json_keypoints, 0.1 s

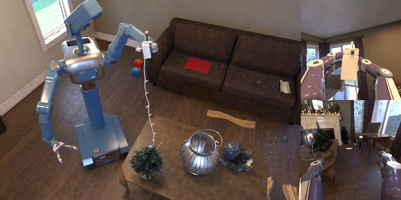R 570 -297 805, 81 56 -16, 57 -82 3, 126, tips 0 -75 146, 12 74 147, -12 74 147. L 722 289 1717, 84 -40 37, -38 -92 -13, 31, tips 0 23 145, 12 -25 146, -12 -27 146. Camera 1674 -82 2342, -66 28 -70, 37 93 2
{"right": {"points": [472.6, -364.6, 823.8, 528.3, -237.4, 802.9, 611.8, -357.2, 807.0], "thumb": [0.0, -74.9, 145.6], "index": [11.5, 73.6, 146.7], "middle": [-11.5, 73.6, 146.7]}, "left": {"points": [621.3, 336.3, 1672.0, 712.4, 265.4, 1713.4, 731.7, 312.4, 1719.8], "thumb": [0.0, 22.6, 145.2], "index": [11.5, -24.7, 145.9], "middle": [-11.5, -26.5, 145.6]}}

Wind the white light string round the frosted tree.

{"right": {"points": [472.4, -364.4, 824.1, 528.1, -237.1, 803.0, 611.7, -356.8, 807.4]}, "left": {"points": [613.7, 339.8, 1660.6, 697.4, 265.1, 1707.0, 714.9, 296.4, 1711.6], "thumb": [0.0, 3.0, 137.9], "index": [11.5, -2.3, 137.3], "middle": [-11.5, -16.5, 142.8]}}
